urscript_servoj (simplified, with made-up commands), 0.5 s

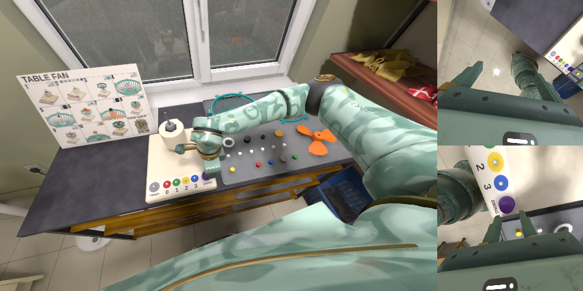R joints 84 26 -100 116 -138 97 -22, 375 -69 74, 0 0 -100, 100 -10 0, 38. L joints 32 127 -8 121 163 -107 70, 305 418 387, 0 -1 -100, 28 -96 0, 110. Torso joints 309. Base. Head -18 55. Camera 146 -22 554, 55 -18 -82, -32 -95 0
right: servoj([1.4746, 0.4605, -1.7385, 2.0176, -2.4093, 1.7010, -0.3925])
right: rq_move(166)
left: servoj([0.5516, 2.2095, -0.1412, 2.1088, 2.8375, -1.8665, 1.2277])
left: rq_move(0)
set_torso([0.309])
set_base([0.000, 0.000, 0.0000])
set_head([-0.3205, 0.9557])

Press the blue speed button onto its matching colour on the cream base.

right: servoj([1.5031, 0.8256, -1.7854, 2.1915, -2.3962, 1.6194, -0.5392])
right: rq_move(178)
